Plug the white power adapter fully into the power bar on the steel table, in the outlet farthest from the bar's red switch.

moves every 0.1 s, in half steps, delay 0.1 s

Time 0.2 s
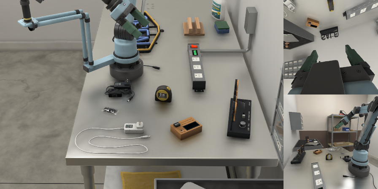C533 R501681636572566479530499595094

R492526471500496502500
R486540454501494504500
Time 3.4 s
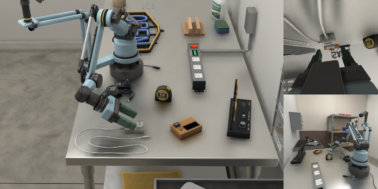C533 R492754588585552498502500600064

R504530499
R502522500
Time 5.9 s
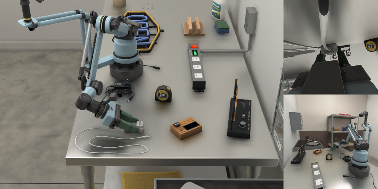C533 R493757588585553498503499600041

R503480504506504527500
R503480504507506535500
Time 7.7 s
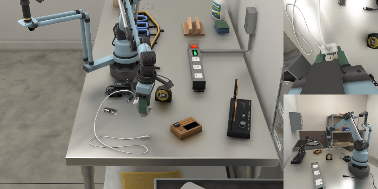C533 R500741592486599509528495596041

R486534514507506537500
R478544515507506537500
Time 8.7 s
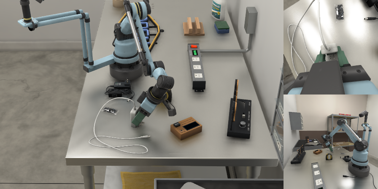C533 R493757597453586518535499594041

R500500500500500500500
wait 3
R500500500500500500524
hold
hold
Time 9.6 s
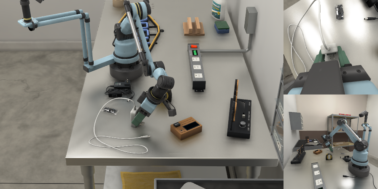C533 R493757597453586518535499594059

hold
hold
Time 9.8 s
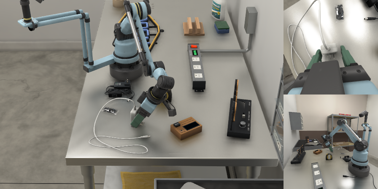C533 R493757597453586518535499594065

R500500500497500494500
R500498500494500489500
R498494500491500479500
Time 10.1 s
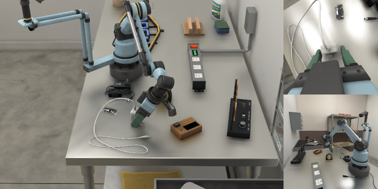C533 R493757597455587517535500594065

R498492500488500471500
R496492501487500463500
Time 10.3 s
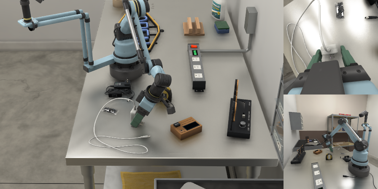C533 R493756597461591514535500594065

R496492503487500461500
R494494503485500462500
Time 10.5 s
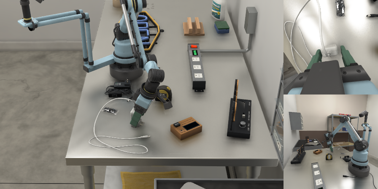C533 R492755597473596510535500594065

R494494503485500462500
R494498501485500462500
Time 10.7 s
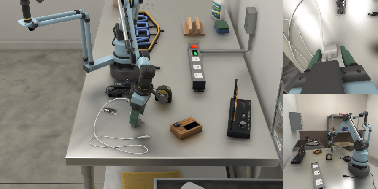C533 R492755597486599505535500594065

R496500501486500459500
R496502501486500459500
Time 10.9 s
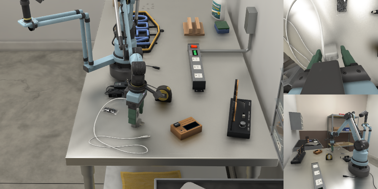C533 R491755598500600500535500594065

R496502501487500461500
R498504502485500462500
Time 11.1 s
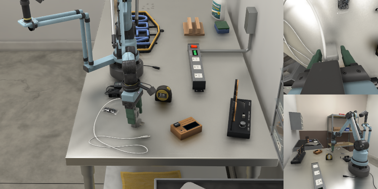C533 R491755598514599495535500594065

R498506502485500462500
R498508500485500462500
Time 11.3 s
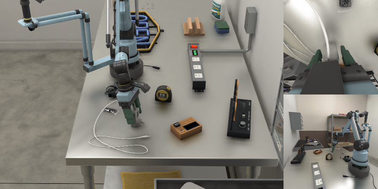C533 R491755598527596490535500594065

R498510500487500461500
R500510500487500461500
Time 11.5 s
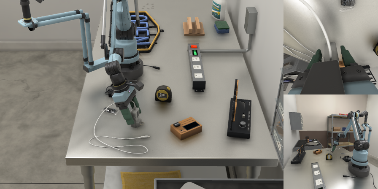C533 R491756598539591485535501594065

R502510500487500461500
R502512500487500461500
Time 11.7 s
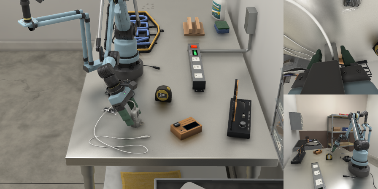C533 R491757598551584481535500594065

R504512499487500461500
R504510497487498461500
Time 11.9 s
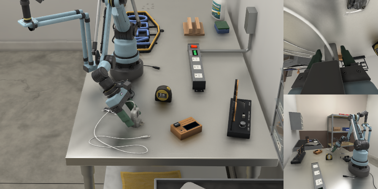C533 R491758598562575477535500594065

R506510497485498464500
R504508497488500471500
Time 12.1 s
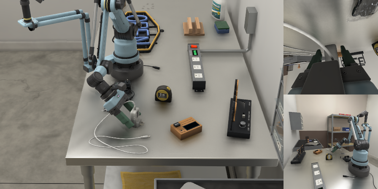C533 R491759597571565474535500594065

R502504500493500479500
hold
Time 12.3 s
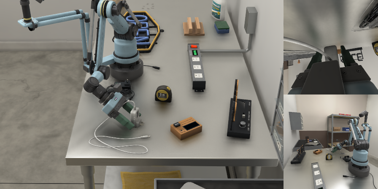C533 R492760597577557471535501594065

R500500500499500496500
R500502500
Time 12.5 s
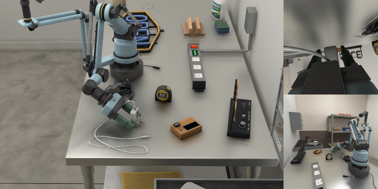C533 R492760597579555471534500594065

hold
hold
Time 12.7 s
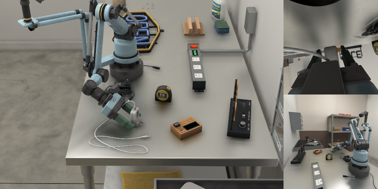C533 R492760597579554471535500594065

R500500500500500500460
R500500500500500500460
R500500500500500500460
hold
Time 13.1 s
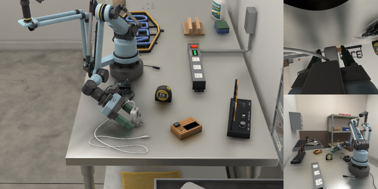C533 R492760597579554471535500594065

hold
R500500500500500500460
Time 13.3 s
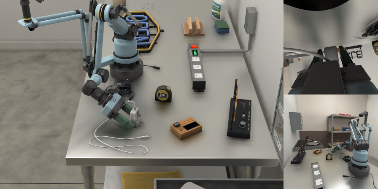C533 R492760597579554471535500594042

R500500500500500500490
R500500500500500500490
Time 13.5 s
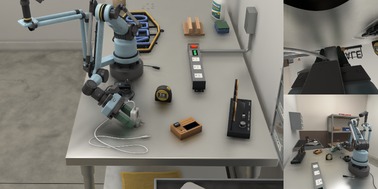C533 R492760597579554471535500594040

R500500500500500500490
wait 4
R502494500
R503488504498498502500
R510474511493492505500
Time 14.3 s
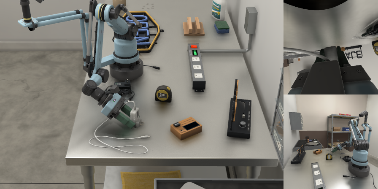C533 R492760597579554471535500594040

R517464518489484510500
R526454529486476514500
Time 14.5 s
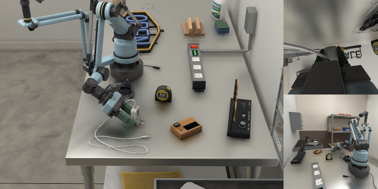C533 R493757599578555472532504595040

R536448540482470517500
R541448547480468519500
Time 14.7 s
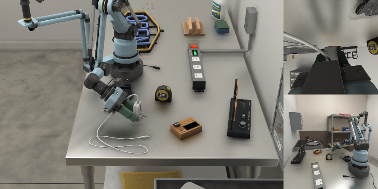C533 R496752602577558476523510597040

R543450549482466519500
R545454550482466519500
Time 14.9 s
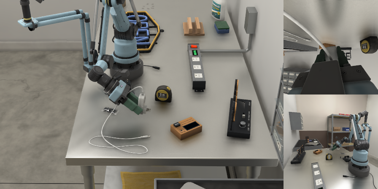C533 R500747607576562480511518598040

R548456552482466517500
R550460554482466517500
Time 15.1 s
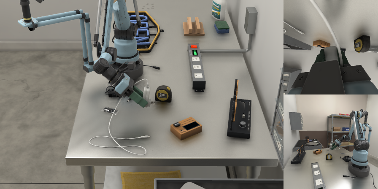C533 R505742612574566486498524597040

R550464554482466517500
R550466556482466517500
